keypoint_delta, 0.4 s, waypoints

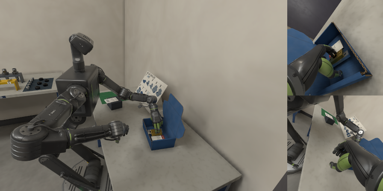R -110 604 648, -1 99 17, 3 -17 98, 31, tips 15 24 124, 21 70 125, 4 70 125, -12 70 122, -28 72 109. L 128 737 903, 13 99 -2, -24 5 97, 63, tips 15 -9 125, 24 -89 126, 6 -85 125, -10 -41 64, -21 -40 58. Base. Camera 1569, 2 45 89, 100 -5 0

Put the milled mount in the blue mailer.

R500500500501499505500501496m500501500l500500500 L500502500500499498498501507t500500500i500507500m500502500r500501502l500501501 B500500500
